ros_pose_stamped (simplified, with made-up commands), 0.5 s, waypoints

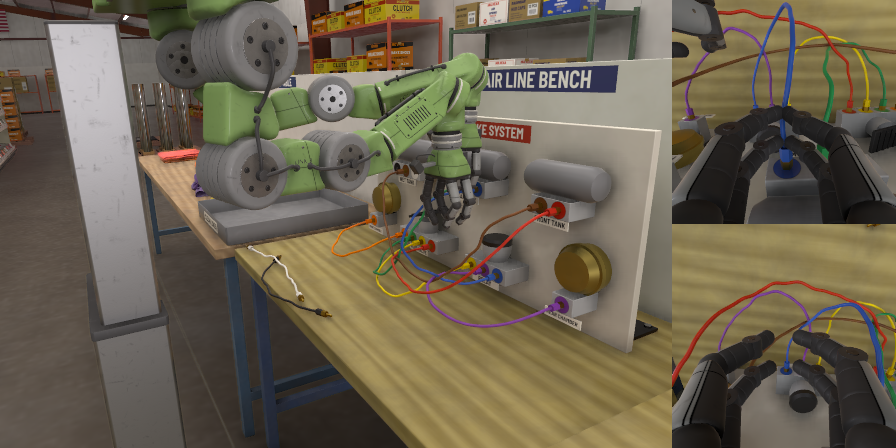R 521 -91 1057, 3 0 -100, -10 100 0, 18, tips 19 -17 147, 18 17 147, -18 17 147, -18 -17 147. L 629 6 1092, -6 0 -100, 8 100 0, 0, tips 19 4 147, 18 -7 148, -18 -8 149, -18 9 148. Base. Camera -137 -919 1360, 42 86 -28, 89 -44 -4
right_pose: {position: {x: 0.5207, y: -0.0907, z: 1.0574}, orientation: {x: -0.049, y: 0.999, z: 0.000, w: 0.016}}
right_gripper: {position: 0.0177}
right_thumb: {thumb_x: 0.0186, thumb_y: -0.0168, thumb_z: 0.1467}
right_index: {index_x: 0.0184, index_y: 0.0169, index_z: 0.1468}
right_middle: {middle_x: -0.0184, middle_y: 0.0170, middle_z: 0.1470}
right_ring: {ring_x: -0.0184, ring_y: -0.0167, ring_z: 0.1469}
left_pose: {position: {x: 0.6286, y: 0.0065, z: 1.0919}, orientation: {x: -0.038, y: -0.999, z: -0.001, w: 0.029}}
left_gripper: {position: 0.0000}
left_thumb: {thumb_x: 0.0185, thumb_y: 0.0038, thumb_z: 0.1469}
left_index: {index_x: 0.0184, index_y: -0.0075, index_z: 0.1482}
left_middle: {middle_x: -0.0184, middle_y: -0.0075, middle_z: 0.1486}
left_ring: {ring_x: -0.0184, ring_y: 0.0088, ring_z: 0.1485}
base: {forward: 0.0000, left: 0.0000, turn_left: 0.000}

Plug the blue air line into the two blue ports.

right_pose: {position: {x: 0.5196, y: -0.0904, z: 1.0579}, orientation: {x: -0.049, y: 0.999, z: 0.000, w: 0.017}}
right_gripper: {position: 0.0174}
right_thumb: {thumb_x: 0.0186, thumb_y: -0.0175, thumb_z: 0.1471}
right_index: {index_x: 0.0184, index_y: 0.0167, index_z: 0.1469}
right_middle: {middle_x: -0.0184, middle_y: 0.0176, middle_z: 0.1471}
right_ring: {ring_x: -0.0184, ring_y: -0.0166, ring_z: 0.1470}
left_pose: {position: {x: 0.6458, y: 0.0071, z: 1.0942}, orientation: {x: -0.037, y: -0.999, z: -0.001, w: 0.024}}
left_thumb: {thumb_x: 0.0184, thumb_y: -0.0151, thumb_z: 0.1363}
left_index: {index_x: 0.0184, index_y: 0.0214, index_z: 0.1308}
left_middle: {middle_x: -0.0184, middle_y: 0.0239, middle_z: 0.1307}
left_ring: {ring_x: -0.0184, ring_y: -0.0227, ring_z: 0.1305}
base: {forward: -0.0005, left: 0.0000, turn_left: 0.000}
